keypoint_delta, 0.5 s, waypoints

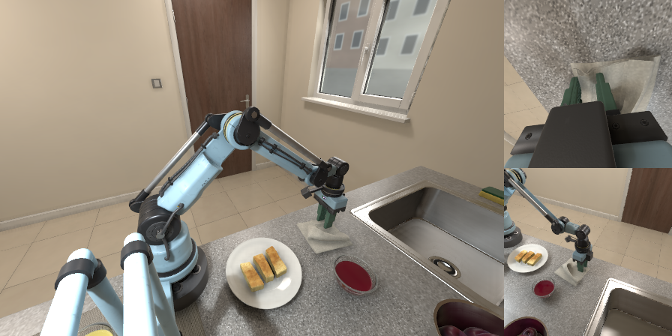R 253 478 501, 1 100 0, 36 0 -93, 27. Camera 1404, 0 47 88, 100 0 0

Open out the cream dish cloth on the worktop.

R501484500492500514504500485
